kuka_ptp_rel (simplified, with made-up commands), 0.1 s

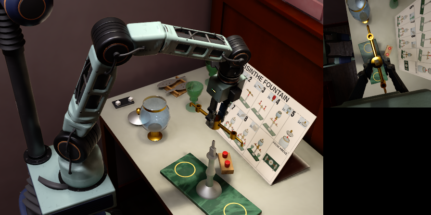R joints 43 16 37 99 1 72 -111, 461 -50 264, -4 18 -98, 97 23 0, 33. Torso joints 282. Base. Camera -152 -1002 1222, 32 71 -63, 91 -41 0

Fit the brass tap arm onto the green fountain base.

PTP_REL {A1 2.05, A2 -1.27, A3 -0.71, A4 0.06, A5 0.32, A6 1.48, A7 -3.41}
GRIP(0.0)
